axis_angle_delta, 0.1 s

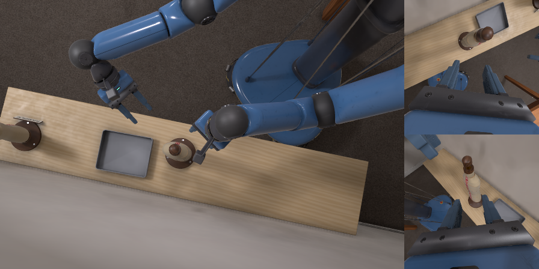R 651 -191 344, -6 76 -65, 100 8 0, 45. L 555 -25 369, 27 -13 -96, 10 -98 16, 52. Base. Camera 608 40 1389, -5 -7 -100, -78 62 0

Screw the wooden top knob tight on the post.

right position: 0.0 0.0 0.0; rotation: -0.88 -0.27 -0.38 0.1
left position: -2.2 1.8 -0.3; rotation: -0.46 -0.89 0.00 2.5
base: 0.0 0.0 0.0
